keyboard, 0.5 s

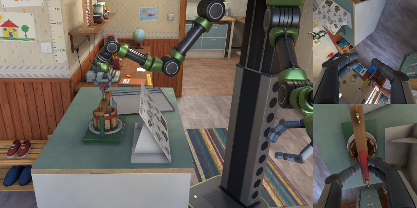R -277 524 1448, 7 100 0, 100 -7 -3, 10, tips 0 -15 144, 12 11 146, -12 12 146. L 330 397 654, -67 64 37, 13 59 -80, 30, tips 0 24 145, 12 -23 147, -12 -23 147. Base. Camera 790, 1 39 92, 100 -2 0

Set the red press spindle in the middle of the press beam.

R> f13 x10
